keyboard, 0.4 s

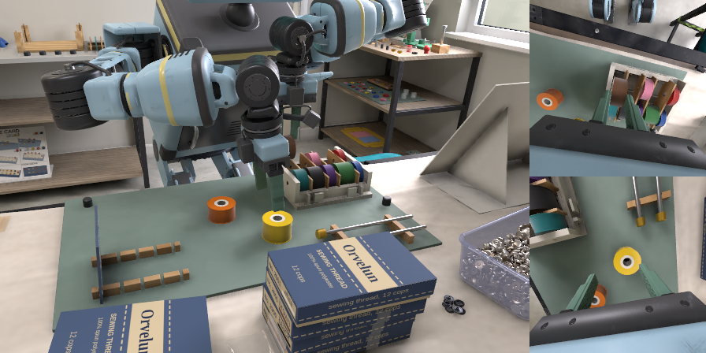R 17 366 688, 11 99 5, 35 1 -94, 74. L 56 327 893, 0 100 0, 94 0 35, 25. Base. Camera 454, 1 44 90, 100 -2 0

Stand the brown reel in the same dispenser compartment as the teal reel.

R> d12 f7 s12 k2 j5 L> x6
